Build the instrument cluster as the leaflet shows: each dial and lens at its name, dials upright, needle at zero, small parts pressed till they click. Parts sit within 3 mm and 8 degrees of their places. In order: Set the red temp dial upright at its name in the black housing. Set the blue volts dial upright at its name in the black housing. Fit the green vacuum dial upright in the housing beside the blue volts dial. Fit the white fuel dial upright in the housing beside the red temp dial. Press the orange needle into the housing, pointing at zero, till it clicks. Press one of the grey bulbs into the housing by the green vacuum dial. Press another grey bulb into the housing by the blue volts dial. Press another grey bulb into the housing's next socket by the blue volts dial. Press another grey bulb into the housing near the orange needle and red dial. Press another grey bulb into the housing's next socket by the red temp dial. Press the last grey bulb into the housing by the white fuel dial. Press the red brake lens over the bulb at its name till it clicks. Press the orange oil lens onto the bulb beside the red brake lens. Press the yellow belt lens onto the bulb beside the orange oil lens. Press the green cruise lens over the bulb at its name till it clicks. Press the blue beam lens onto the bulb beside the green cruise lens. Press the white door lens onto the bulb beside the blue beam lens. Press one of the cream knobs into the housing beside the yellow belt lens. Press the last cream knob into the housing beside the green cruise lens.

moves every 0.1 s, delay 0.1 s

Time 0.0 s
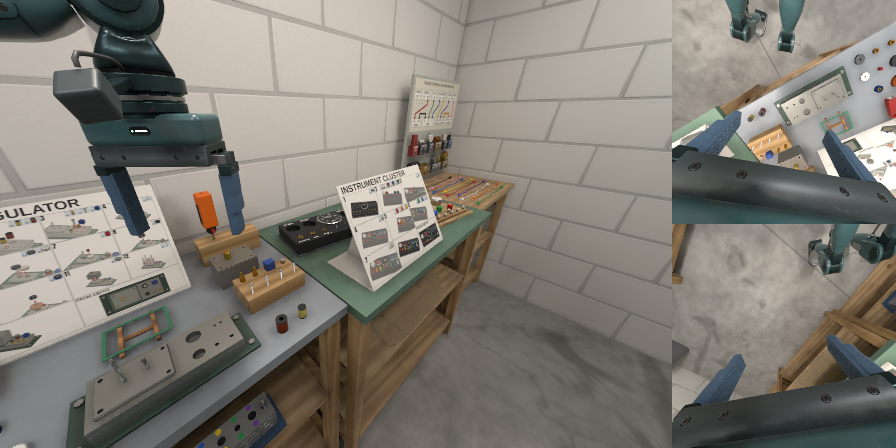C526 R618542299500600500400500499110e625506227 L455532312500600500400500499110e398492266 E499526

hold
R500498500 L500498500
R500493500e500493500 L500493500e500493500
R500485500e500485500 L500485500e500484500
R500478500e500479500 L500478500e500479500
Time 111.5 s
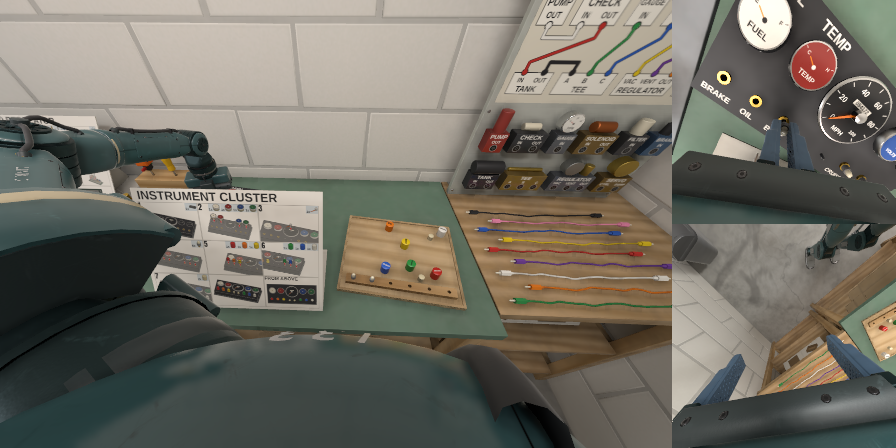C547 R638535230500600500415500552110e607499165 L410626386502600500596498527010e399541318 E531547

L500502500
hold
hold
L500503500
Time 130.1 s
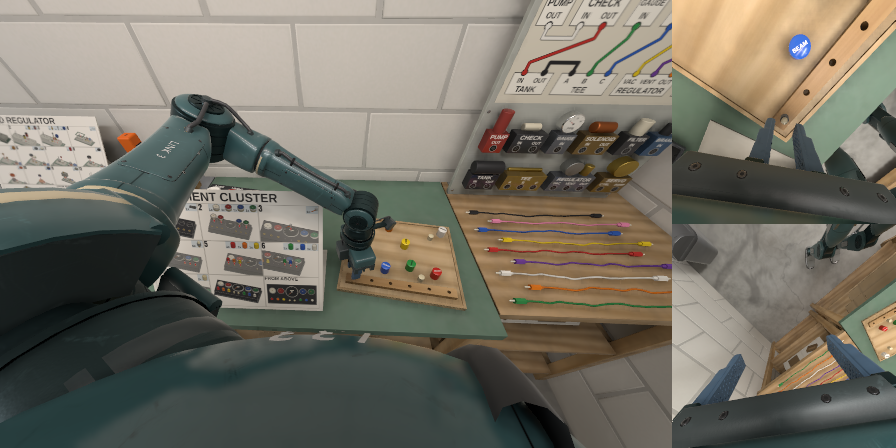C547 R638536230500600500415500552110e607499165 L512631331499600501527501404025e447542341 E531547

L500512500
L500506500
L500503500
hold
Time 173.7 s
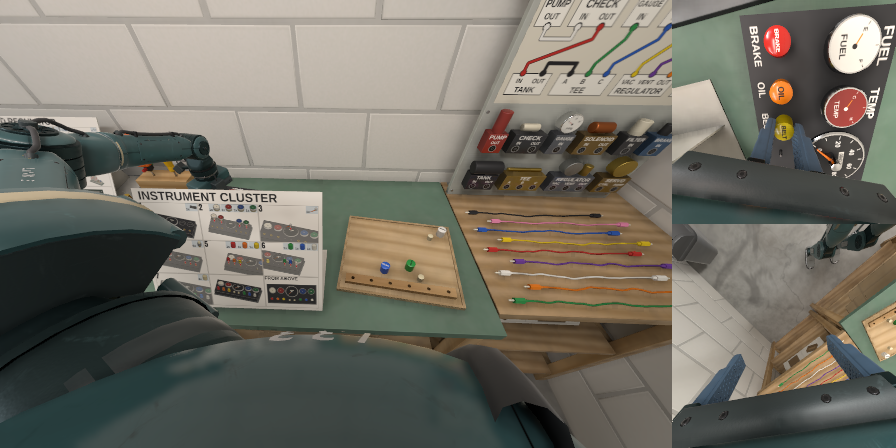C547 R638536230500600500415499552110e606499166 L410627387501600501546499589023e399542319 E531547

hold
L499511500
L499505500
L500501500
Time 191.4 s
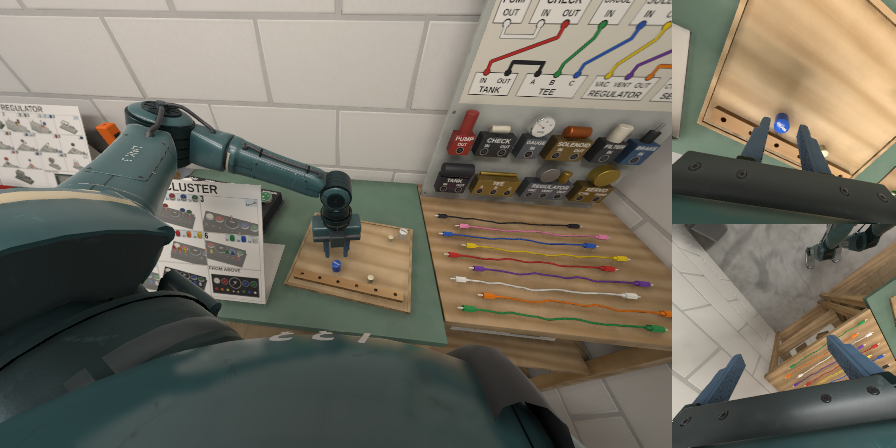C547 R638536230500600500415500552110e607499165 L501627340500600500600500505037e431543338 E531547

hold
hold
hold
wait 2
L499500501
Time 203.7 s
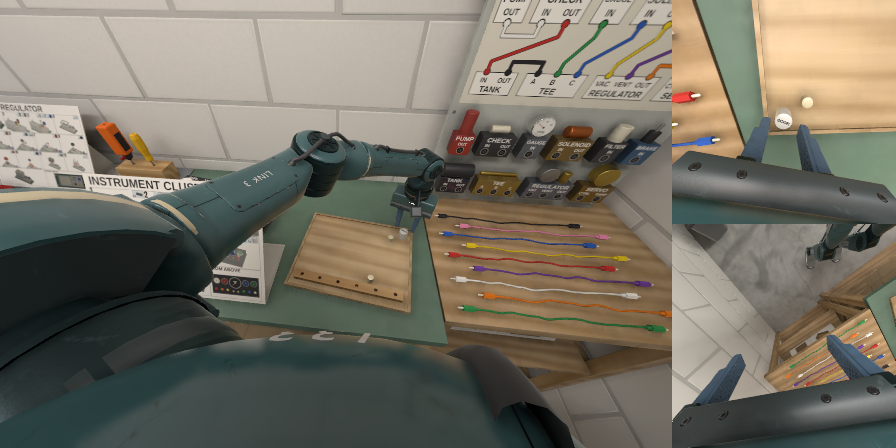C547 R638535230500600500415500552110e607499165 L553629368499600501412499548037e492551331 E531547

L500516499
L500512500
L501507500
L500503500500500500463
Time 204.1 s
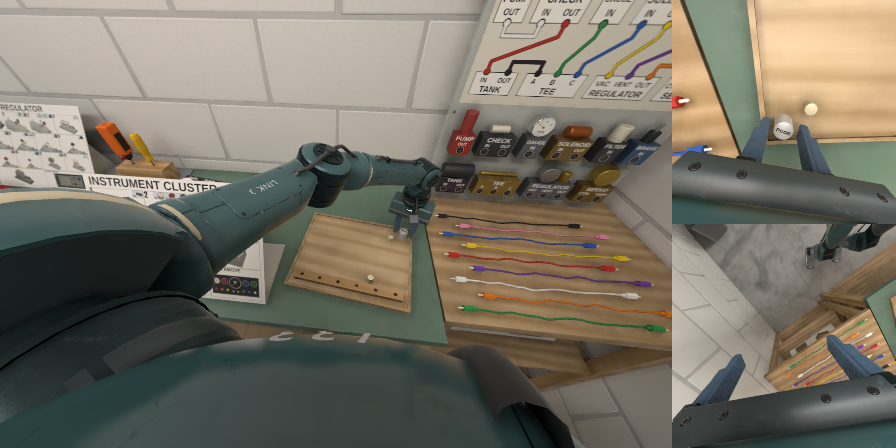C547 R638535230500600500415500552110e607499165 L553635367499600500412499548037e493555329 E531547

L500501500
hold
hold
L500498500
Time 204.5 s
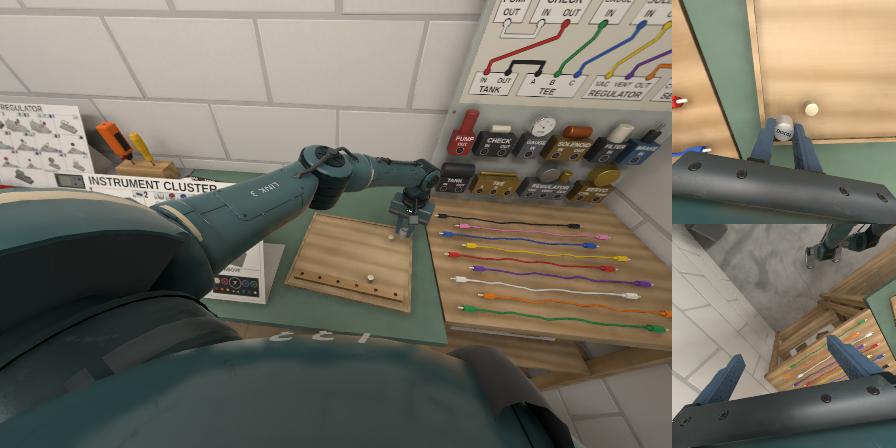C547 R638535230500600500415500552110e607499165 L553635367499600500412499548023e494556328 E531547

L500486500
L499473500500501500500e489478511
L494467501500509500500e483472514
L486467502500519500500
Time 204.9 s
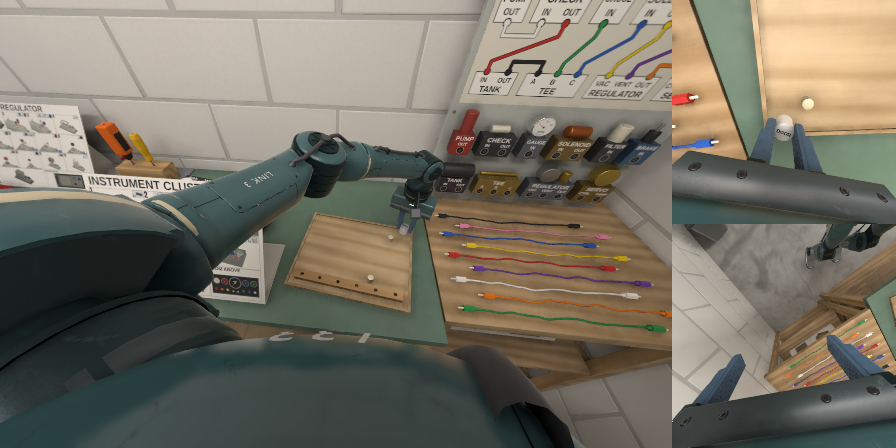C547 R638535230500600500415500552110e607499165 L553627367499600501413499550023e492551330 E531547

L473470503500527500500
L460473505499531500500
L452478505499533500500
L450483505499533500500
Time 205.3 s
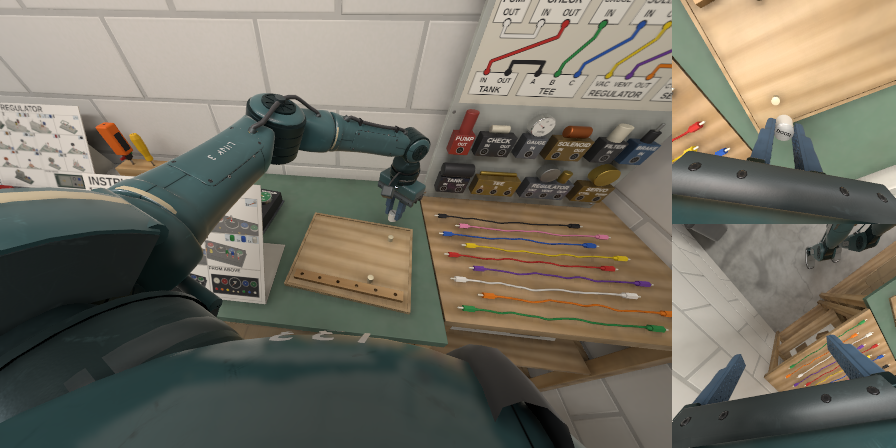C547 R638536230500600500415500552110e607499165 L539615369500600501440499580023e476540338 E531547

L448488505499533501500e449486506
L448491506500533501500e452490503
L448494506500533500500e451492499
L447495506499533500500
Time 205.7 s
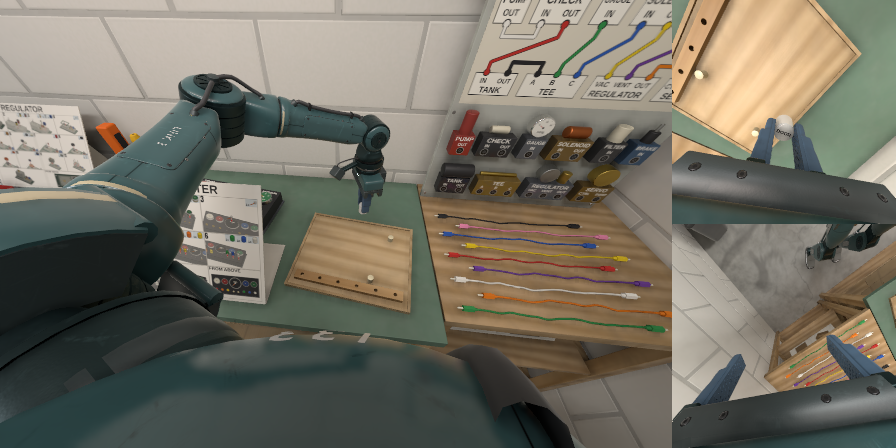C547 R638536230500600500415500552110e607499165 L517610371500600501485499599023e454535341 E531547

L446496506499533501500
L446496506500534501500
L447498506500534500500
L447500506500533500500
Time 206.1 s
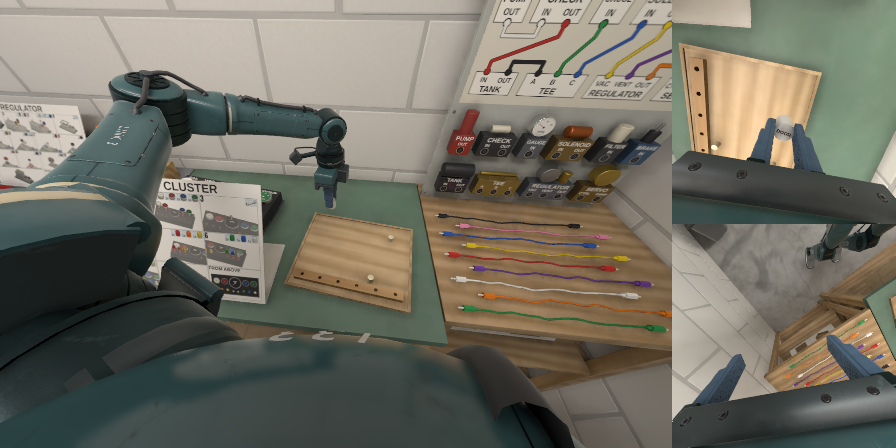C547 R638535230500600500415500552110e607499165 L494608374501600501533499594023e433534338 E531547

L446501506500533500500e462500484
L447501506500534500500e464499482
L447501506500534501500e468501482
L446503506500533501500
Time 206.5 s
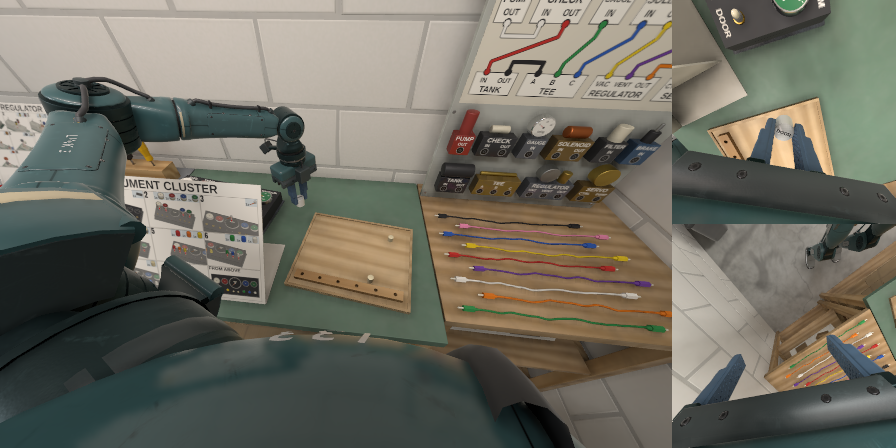C547 R638535230500600500415500552110e607499165 L472609376501600501574498567023e416534331 E531547

L446505506500534500500
L448506506500533500500
L451509505500531501500
L455511505500529501500
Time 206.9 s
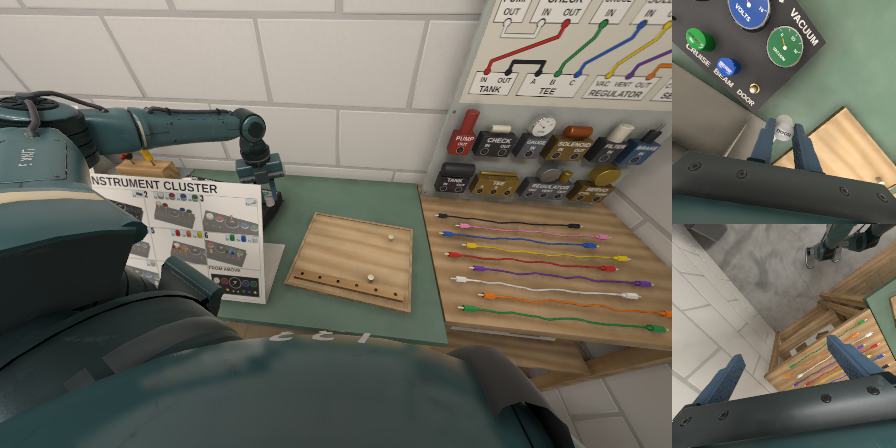C547 R638535230500600500415500552110e607499165 L449611379501600500597499526023e404536323 E531547

L466514504500525500500
L478515503500519500500
L490510501500510500500
L497504500500504500500
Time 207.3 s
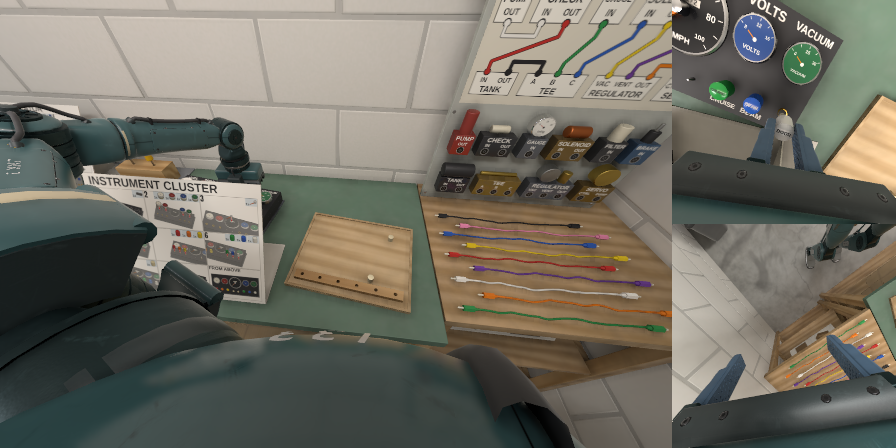C547 R638535230500600500415500552110e607499165 L436617380501600500600499494023e400538319 E531547

hold
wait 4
L501500500
hold
L501500500
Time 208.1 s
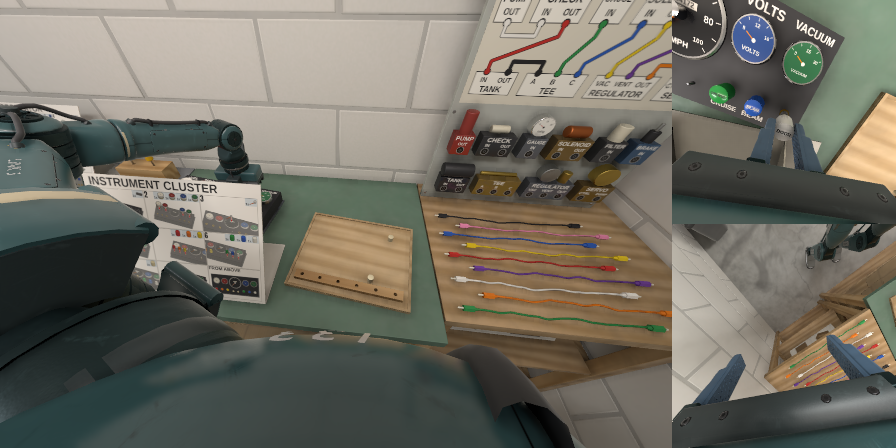C547 R638535230500600500415500552110e607499165 L436617380501600500600499492023e400538319 E531547

hold
hold
L500503500
L499507501
L499512501
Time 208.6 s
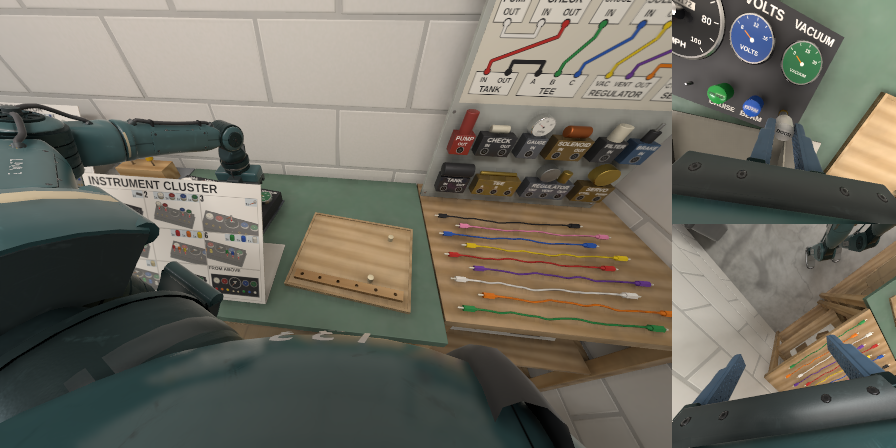C547 R638535230500600500415500552110e607499165 L436618380501600500600499492023e400538319 E531547

L500515500
L500515499
L500512499
L500506500
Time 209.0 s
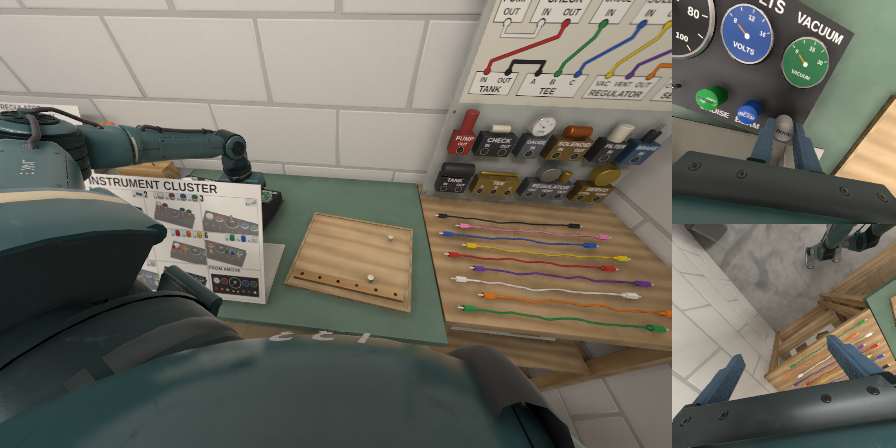C547 R638535230500600500415500552110e607499165 L436624380501600499600499492023e401539320 E531547

L500502500
hold
hold
L499506500e502499502
L499511500e504499504
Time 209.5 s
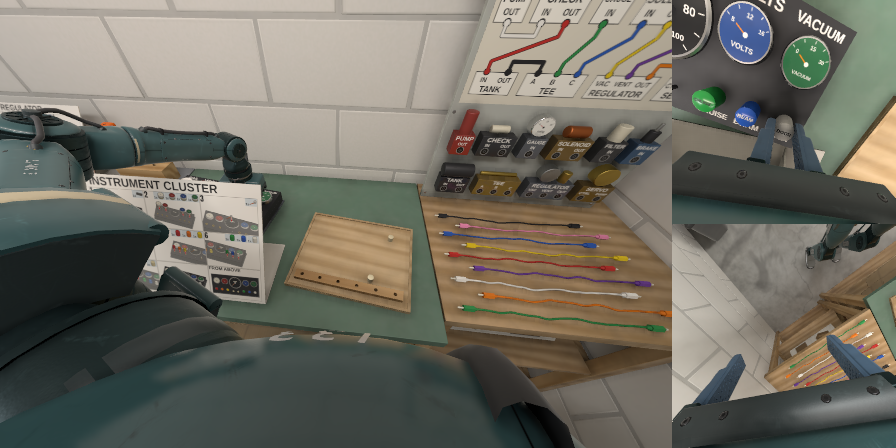C547 R638535230500600500415500552110e607499165 L436625380501600500600499492023e401540321 E531547

L499514500
L499517500500500501500
L500517499
hold
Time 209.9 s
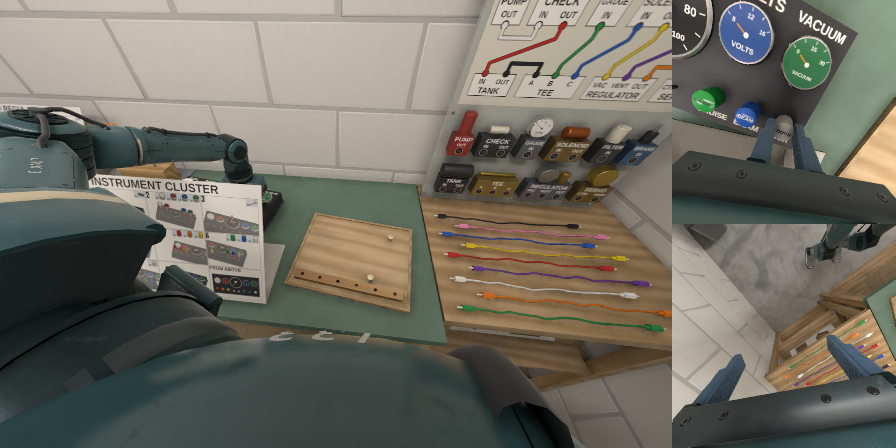C547 R638536230500600501415499552110e607499166 L436625382500600501600500493023e402540323 E531547

L500512499
L500506499
L500501499
L500498499
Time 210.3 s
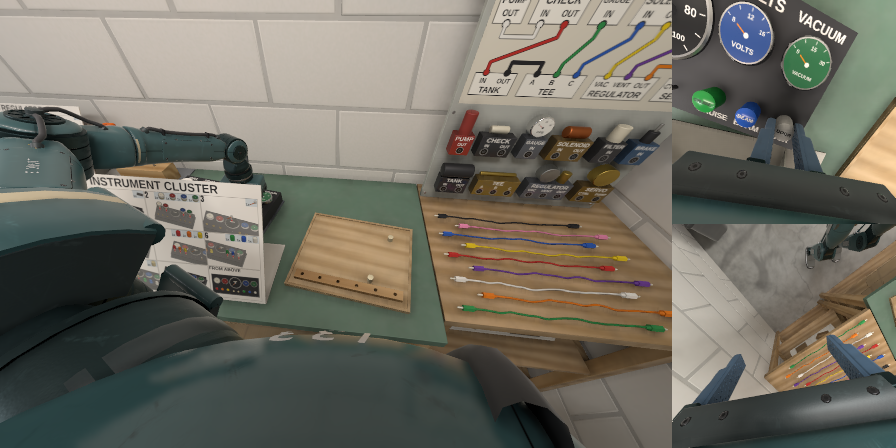C547 R638536230500600500415500552110e607499165 L436625381500600501600500492023e402539321 E531547

L500497499
hold
hold
L500497500499500500510
L500497500499500500509
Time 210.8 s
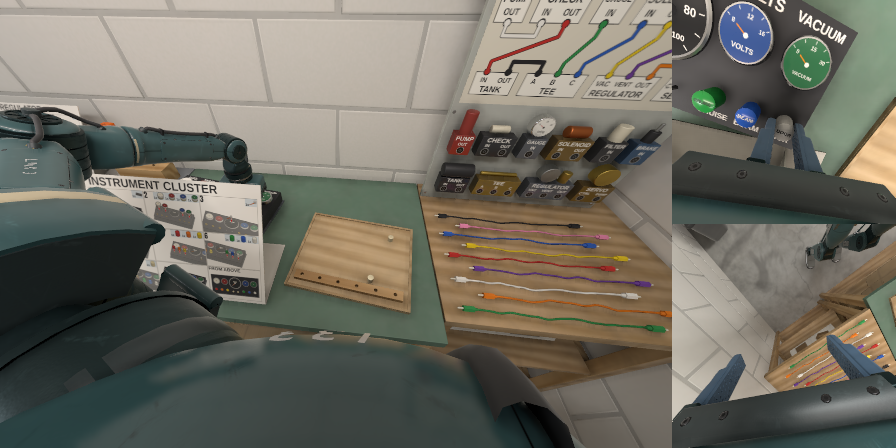C547 R638535230500600500415500552110e607499165 L436625380500600501600500492023e401539320 E531547

hold
L500500500
L500493500
L500481500
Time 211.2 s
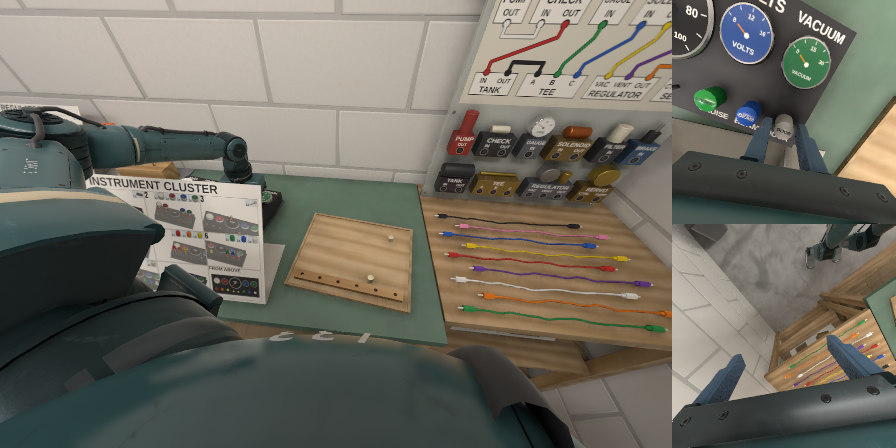C547 R638536230500600500415500552110e607499165 L436624380500600500600500492032e402539321 E531547

L508477501500493500500
L522481504500482500500
L536488505500472500491
L548493504500464500500e523495519
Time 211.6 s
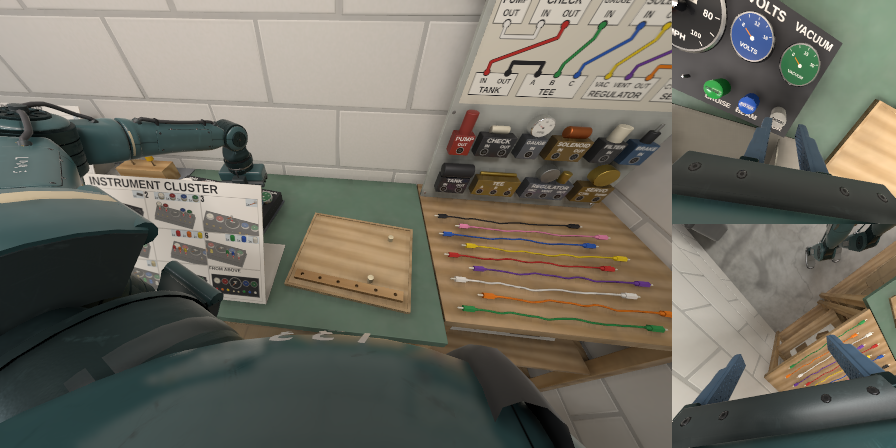C547 R638536230500600500415500552110e607499165 L440616381501600500600500504032e402538321 E531547

Re500499499 L553496500500460500500e527494520
L555497496500458500500e528496519
L554498492500458500500e527498517
L553498489500458500500e529496516
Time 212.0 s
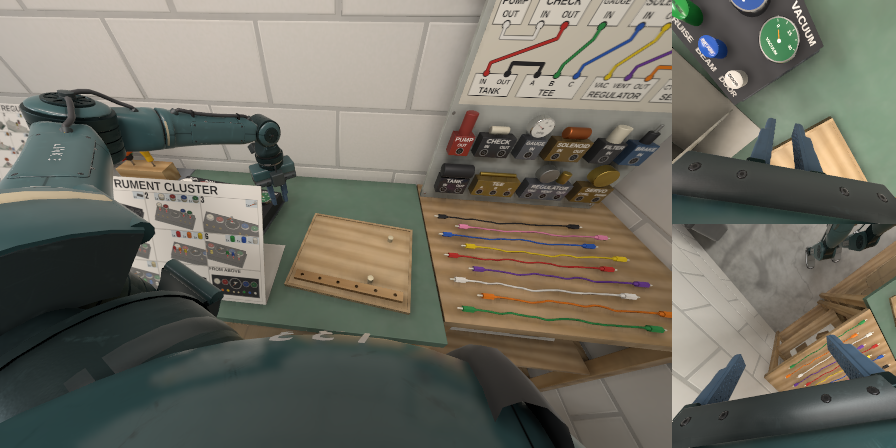C547 R638536230500600500415500552110e607499165 L461614381500600500583500556023e412536329 E531547

L552500485501458499500
L551500481501457499500
L548501476500458500500
L547502472500458500500
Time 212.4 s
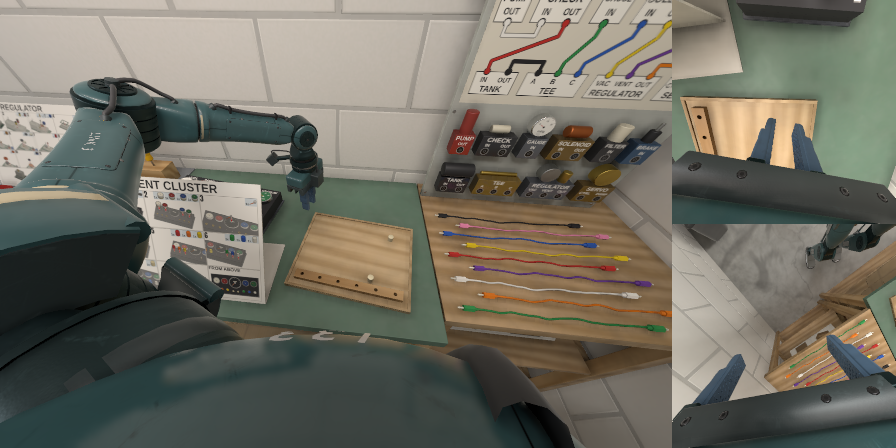C547 R638535230500600500415500552110e607499165 L484613375501600501535499594023e424535335 E531547

L544503470500458499500e528498509
L542504466500458499500e529497508
L539505462500458499500e527498506
L537507459500458500500e527500505
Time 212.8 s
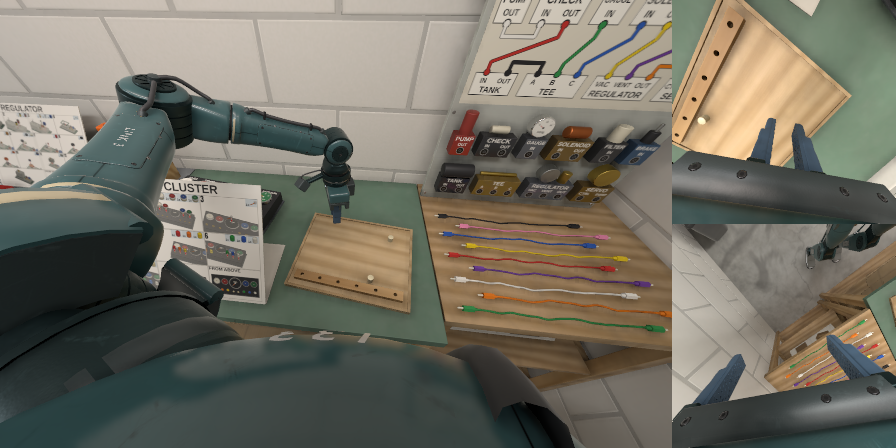C547 R638536230500600500415500552110e607499165 L503615362500600501475499597023e436534339 E531547

L532508459500458500500
L529510456500458500500
L525514455500459499500
L520517459500462499500
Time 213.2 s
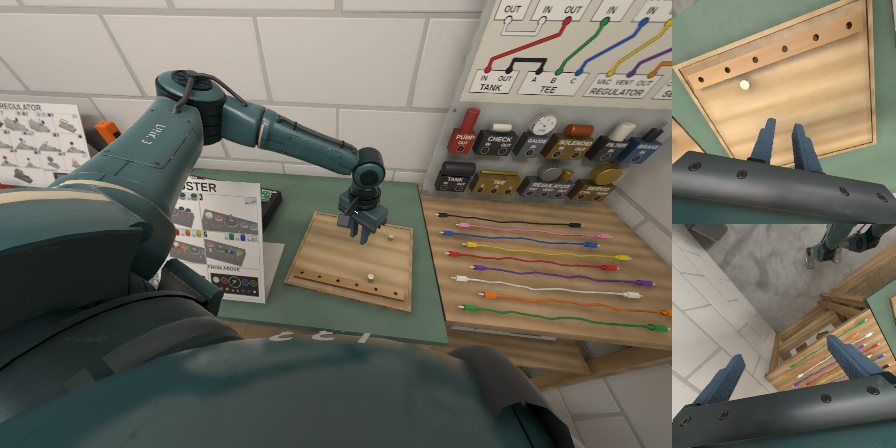C547 R638534230500600500415500552110e607498165 L517617344499600502424498565023e448534341 E531547

L514520467499467499500e520510500
L508521478499473500500
L503517488500482500500
L501509495500492500500
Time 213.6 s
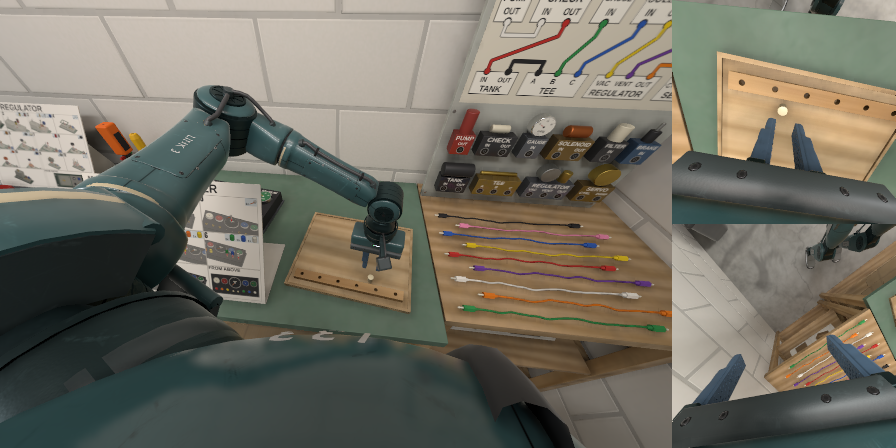C547 R638535230500600500415500552110e607499165 L524626330499600501402499522023e457540341 E531547

hold
hold
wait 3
L499500501
hold
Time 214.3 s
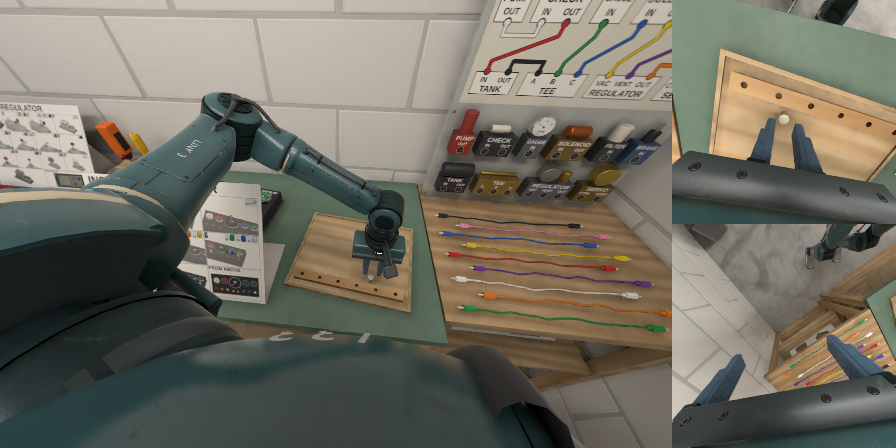C547 R638535230500600500415500552110e607499165 L524628329499600501401499515023e458541341 E531547

hold
hold
L500510499
L500520499
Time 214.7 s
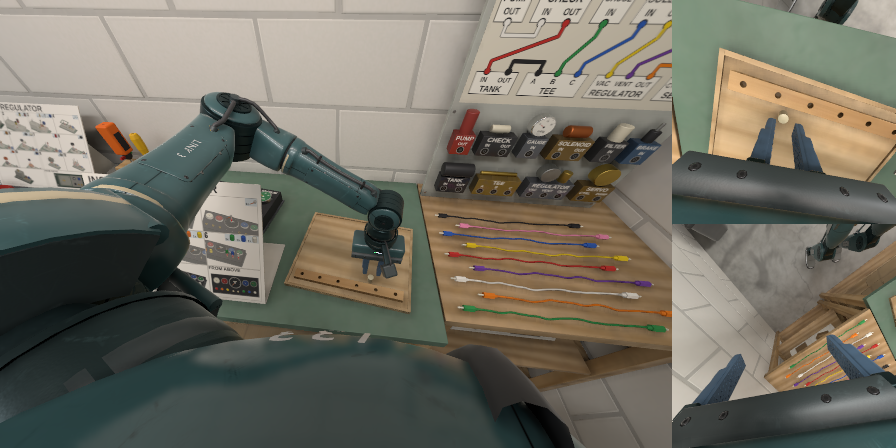C547 R638535230500600500415500552110e607499165 L524628329499600501401499515023e458541341 E531547

L500521499
L500516500
L500509500
L500504500
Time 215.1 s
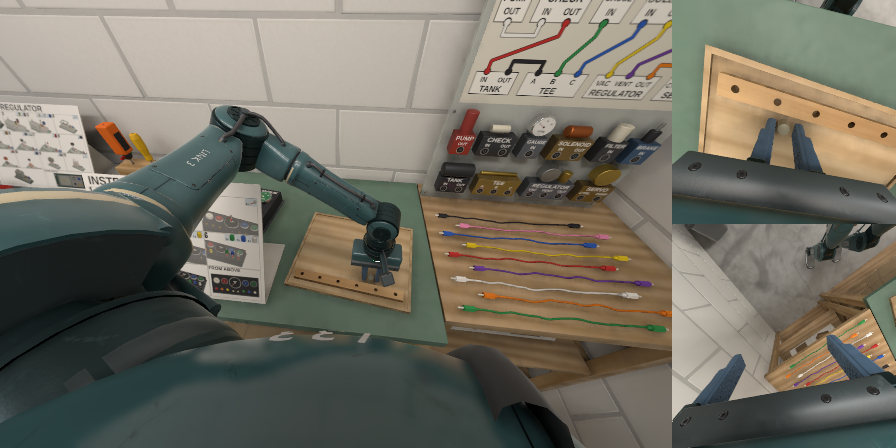C547 R638535230500600500415500552110e607499165 L524636329499600501401499515023e459546341 E531547

hold
hold
L500500500500500500477
hold
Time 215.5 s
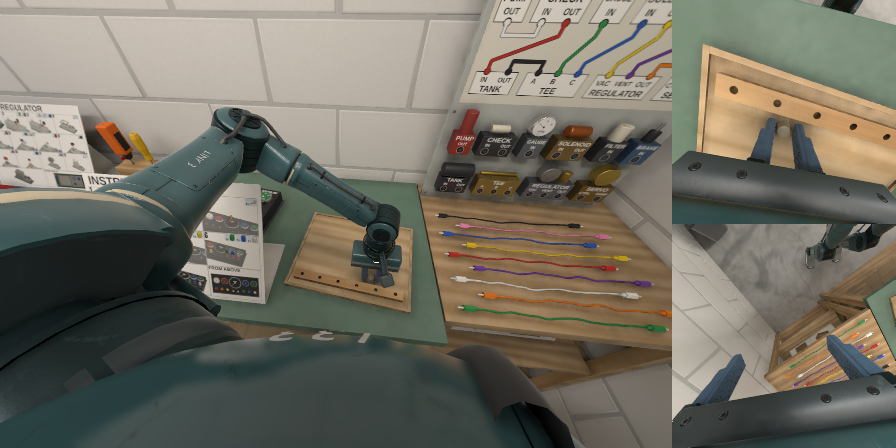C547 R638535230500600500415500552110e607499165 L524637329499600501401499515022e460546341 E531547

hold
hold
L500498500
L500487500
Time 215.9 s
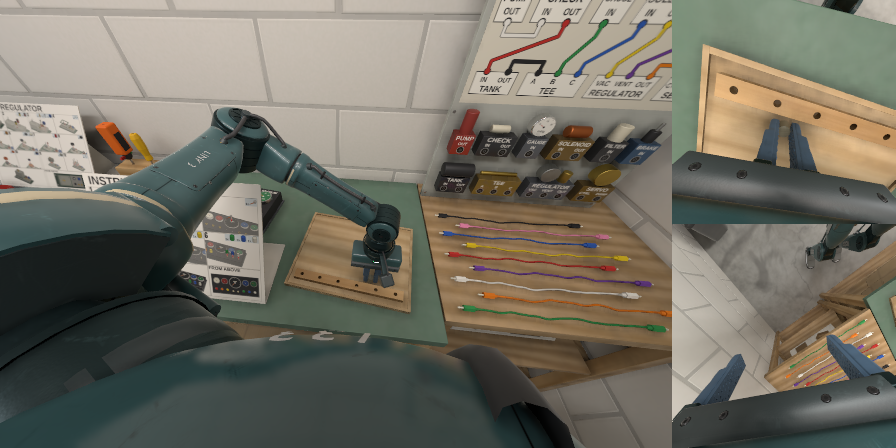C547 R638535230500600500415500552110e607499165 L524637329499600501401499515014e460546341 E531547

L500475502500499500500
L496470507500496500500e488481502
L490471515500492500500e483479502
L481475526500489500500
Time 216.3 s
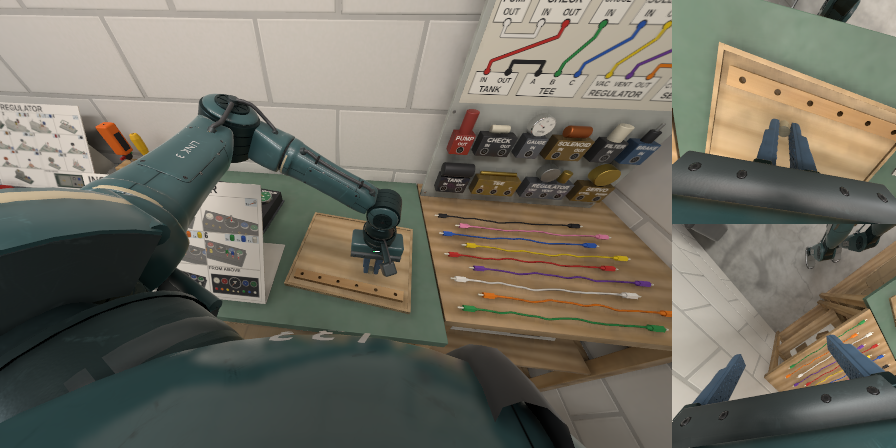C547 R638535230500600500415500552110e607499165 L523627331499600501401499511014e457542341 E531547

L474478535500487500500
L468482538500487500500
L465487539500487500500
L463491538500486500500e465493493
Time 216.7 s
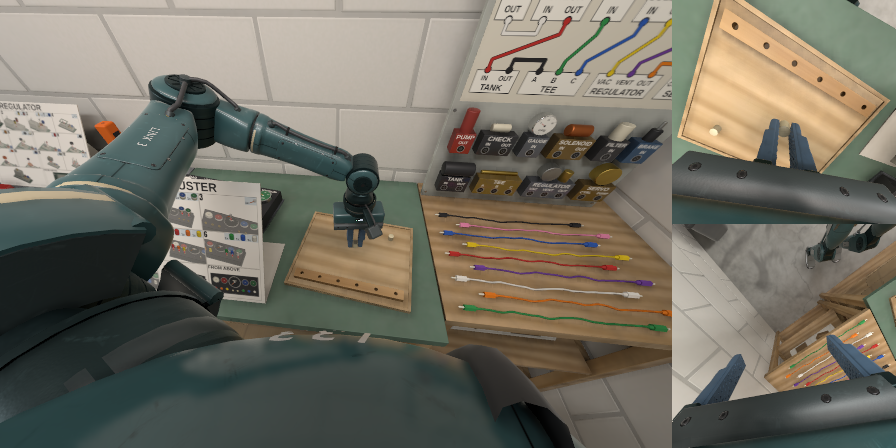C547 R638534230500600500415500552110e607498165 L511617345500600501400500493014e444535341 E531547

L462492536500486500500
L460493535500487500500
L458494533500487500500
L456496532501487501500e474497490
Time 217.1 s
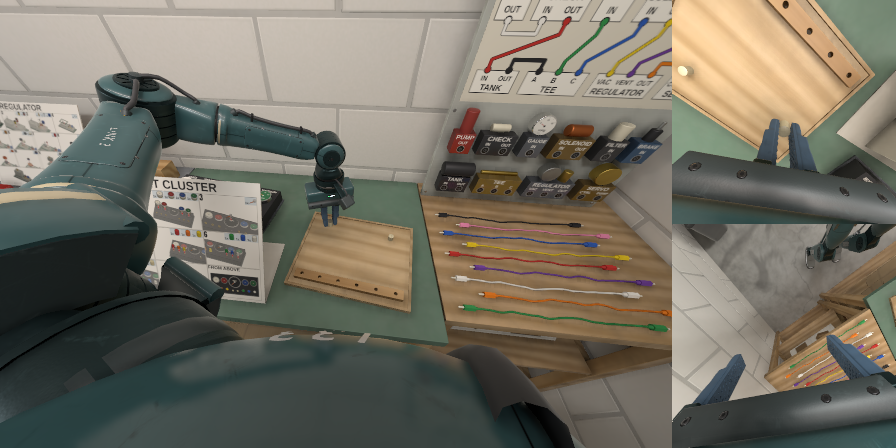C547 R638534230500600500415500552110e607498165 L494614360500600500404500473014e429534337 E531547

L456497530501487501500
L455497528500487500500
L453498526500486500500
L452498525500486500500
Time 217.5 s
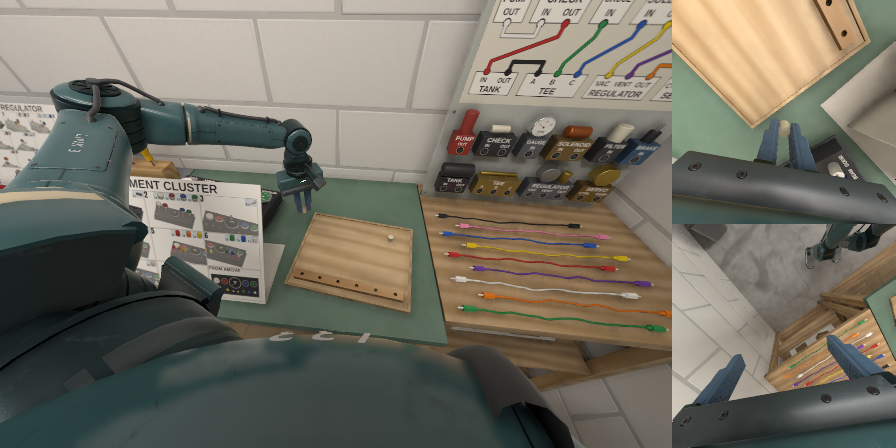C547 R638536230500600500415500552110e607499165 L475613373500600500411500455014e418534333 E531547

L451499523500487500500
L451500521500487500500
L450500519500486501500e486501490
L450500517500487501500e487499490
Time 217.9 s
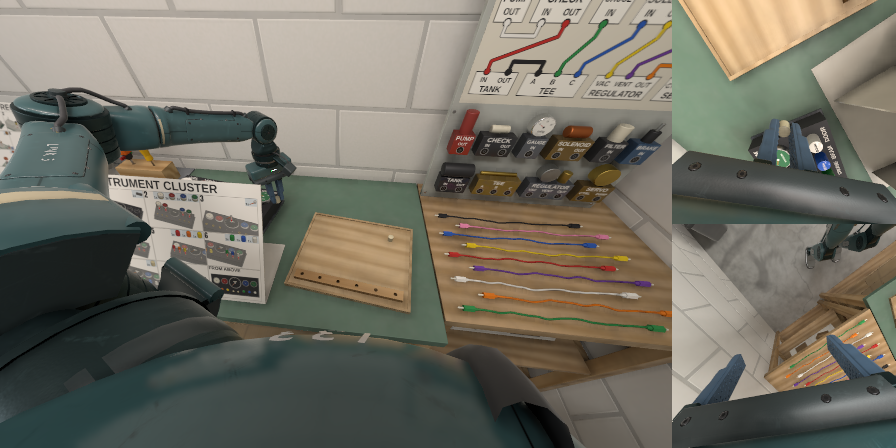C547 R638535230500600500415500552110e607499165 L454613382500600500422500438014e409536327 E531547

L449501516501487500500e487501490
L448502513501487500500e488502490
L447502511500487500500
L448502509500487500500
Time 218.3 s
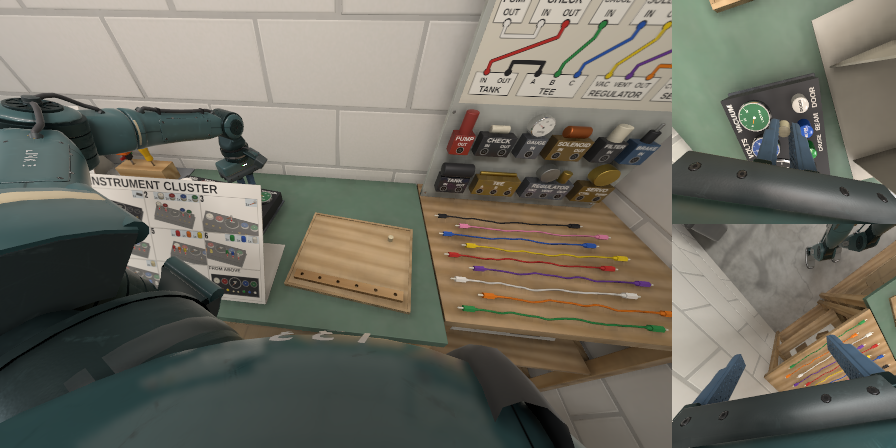C547 R638536230500600500415500552110e607499165 L432614388500600500435500424014e404537323 E531547

L448504507500486501500
L447505505500486501500
L447506503500487500500
L451508500500488500500
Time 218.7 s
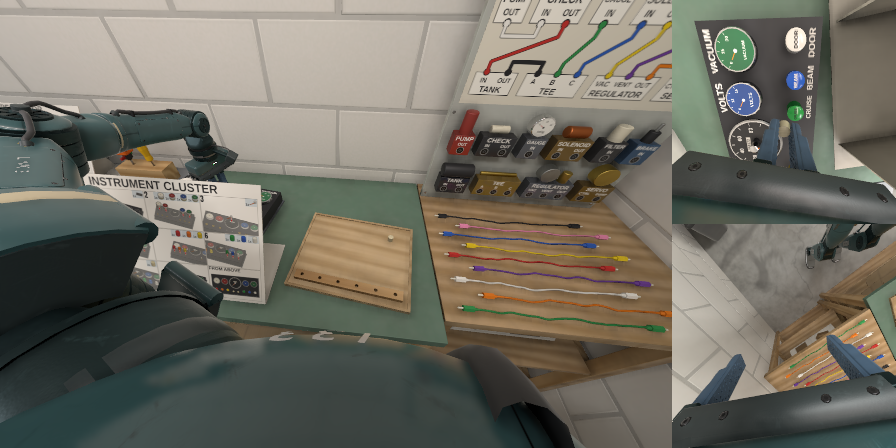C547 R638536230500600500415500552110e607499165 L410616391500600500452500412014e401538320 E531547

L456510498500489501500
L466512497500490501500
L477513498501493501500
L488509499501496500500
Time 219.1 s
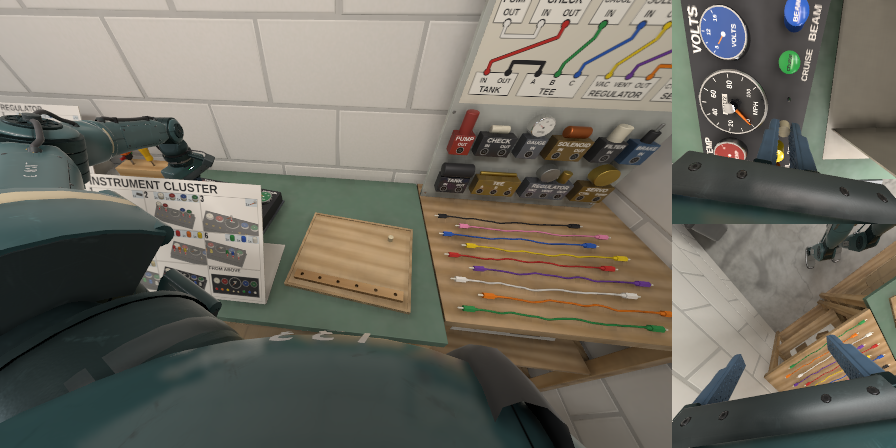C547 R638536230500600500415500552110e607499165 L393620390500600500467500406014e401541320 E531547

L496504500500499500500
L500500500
hold
hold
